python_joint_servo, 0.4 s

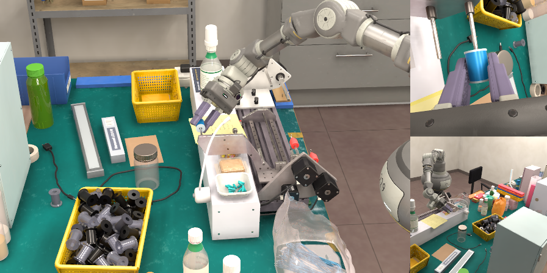R joints 54 78 17 57 45 55 -5, 605 -348 206, 62 49 -61, 69 3 72, 27. Torso joints 263. Camera 666 1328 1205, -4 -85 -53, -100 5 -1
arm.servo_j([0.943, 1.356, 0.291, 0.990, 0.793, 0.964, -0.082])
arm.gripper.move(0.027)
torso.move(0.263)

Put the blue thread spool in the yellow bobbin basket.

arm.servo_j([0.943, 1.377, 0.282, 0.935, 0.785, 0.993, -0.063])
arm.gripper.move(0.022)
